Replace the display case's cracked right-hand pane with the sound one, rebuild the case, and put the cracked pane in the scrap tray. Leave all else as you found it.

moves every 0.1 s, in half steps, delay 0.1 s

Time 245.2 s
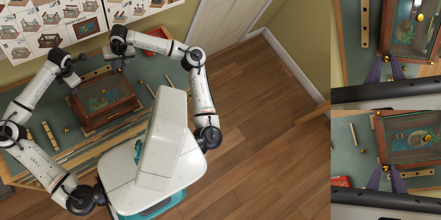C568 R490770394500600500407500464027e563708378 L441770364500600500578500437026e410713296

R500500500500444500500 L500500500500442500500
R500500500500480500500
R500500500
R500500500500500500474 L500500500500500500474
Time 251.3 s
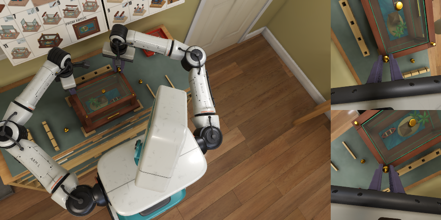C568 R490770394500600499406500533019e563706377 L441770364500600500519500402019e410713296

R502500502500598500500 L500500502500600500500
R502500500500600498500 L500500502500598500500
R502500500500600498500 L500500500502598500500
R500500500500598498500 L500500500502600500500
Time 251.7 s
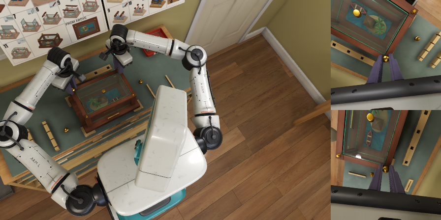C568 R490770394500600499453501588019e563705377 L441770364500600499447500415019e410714296

R502500500500598498500e499484496 L500500500502600500500
R502500500500592498510 L500500502500592500510
R502500500500558498508 L500500502500556500507
L500500500502520500500
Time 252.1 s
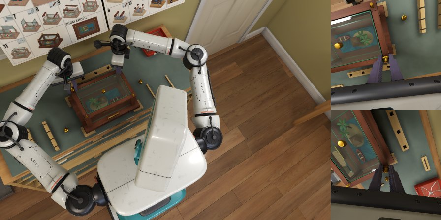C568 R490770394500600499520501598019e563702377 L441770364500600499405500468019e410715297

hold
R498500498500492500500 L500500500500492500500
R498500500500458500500 L500500500500458500500
R500500500500422500500 L500500500500422500500
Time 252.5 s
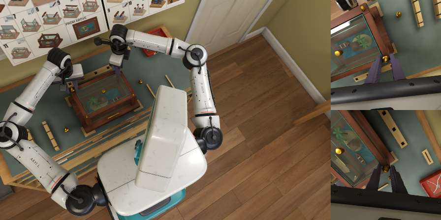C568 R490770394500600499517501599027e563703377 L441770364500600500406500466026e410715296

R500500500500404500500 L500500500500404500500
R500500500500402500500 L500500500500400500500
R500502500500402502500 L500500500500402500500
R500500500500402502500 L500500500500402500500e500490498
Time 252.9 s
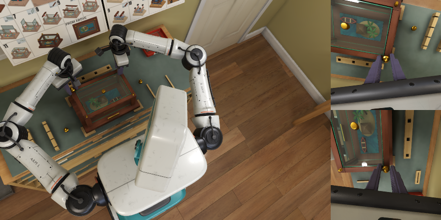C568 R490770394500600500457501590027e563704377 L441770364500600500443500418026e410715296

R502500500500400500500 L500500500500400500500
R500500500500400500500e498502500 L500500500500400498500
R500500500500402500500 L500500500500402498500
R500500500500402500500 L500500500500402500500
